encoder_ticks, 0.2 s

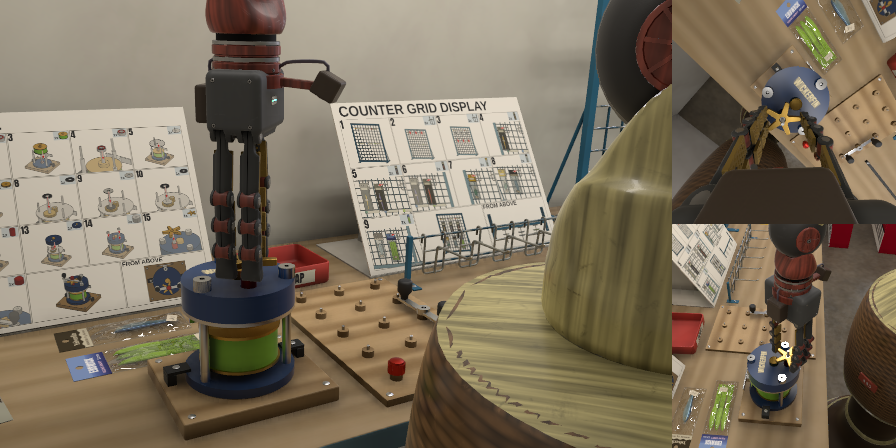R joints 15 -6 38 116 0 32 -27, 406 -99 170, 0 0 -100, 20 -98 0, 52. Torso joints 271. Camera 84 472 385, 36 -89 -28, -93 -38 2
2217,1975,2476,3370,2047,2416,1746,52,271

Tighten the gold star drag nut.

2218,1970,2478,3375,2047,2409,2066,44,271
